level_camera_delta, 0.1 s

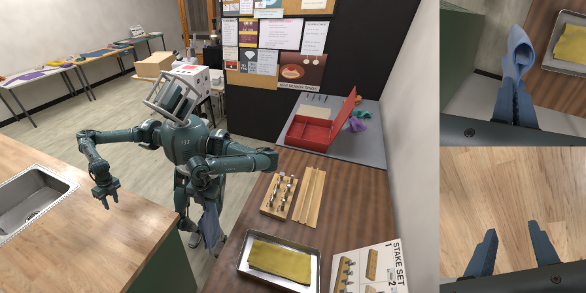R -572 791 634, -8 99 -15, 46 17 87, 40. L -96 675 501, 4 100 -1, 93 -4 -36, 4. Base. Camera 1005, -4 61 79, 100 7 0

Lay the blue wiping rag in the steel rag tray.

R500500500 L534502494499500497497
